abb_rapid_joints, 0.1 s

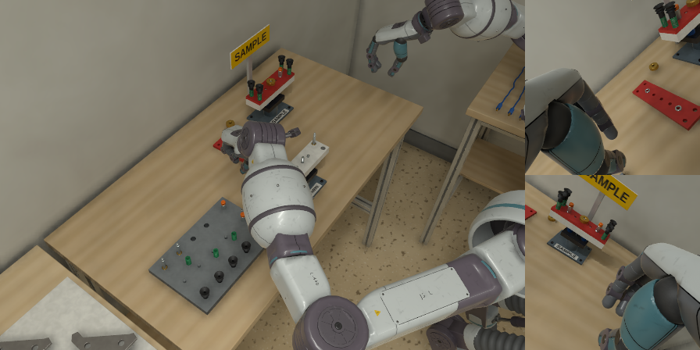R joints 133 47 -68 118 74 -94 59, 691 -115 239, 0 0 -100, 99 15 0, 28, tips 21 34 153, 34 82 155, 9 82 154. L joints -37 107 84 107 78 -60 29, 777 403 149, 10 -2 -100, -98 15 -10, 7, tips 21 -38 153, 23 -78 155, 9 -54 93. Torso joints 283. Camera 92 997 1123, 47 -47 -75, -71 -71 0
T_ROB_R: MoveAbsJ [132.5,47.2,-67.8,118.5,74.1,-93.9,59.4], vmax, fine, tool0;
T_ROB_R: g_MoveTo 28.2;
T_ROB_R: Set_thumb [21.0,33.8,153.0];
T_ROB_R: Set_index [34.1,82.5,154.9];
T_ROB_R: Set_middle [9.3,82.3,154.5];
T_ROB_L: MoveAbsJ [-36.8,106.7,84.2,107.0,78.5,-60.5,29.3], vmax, fine, tool0;
T_ROB_L: g_MoveTo 7.4;
T_ROB_L: Set_thumb [21.1,-38.3,153.2];
T_ROB_L: Set_index [23.3,-78.0,155.1];
T_ROB_L: Set_middle [8.9,-54.1,93.0];
Set_torso [282.7];

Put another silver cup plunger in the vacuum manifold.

T_ROB_R: MoveAbsJ [132.5,47.2,-67.9,118.4,74.1,-93.9,59.4], vmax, fine, tool0;
T_ROB_R: g_MoveTo 28.7;
T_ROB_R: Set_thumb [21.1,33.8,153.0];
T_ROB_R: Set_index [34.0,82.5,154.9];
T_ROB_R: Set_middle [9.3,82.4,154.4];
T_ROB_L: MoveAbsJ [-37.1,103.8,83.0,101.9,86.6,-56.7,14.1], vmax, fine, tool0;
T_ROB_L: g_MoveTo 7.2;
T_ROB_L: Set_thumb [21.2,-38.9,153.2];
T_ROB_L: Set_index [23.2,-78.2,155.1];
T_ROB_L: Set_middle [8.9,-54.1,93.1];
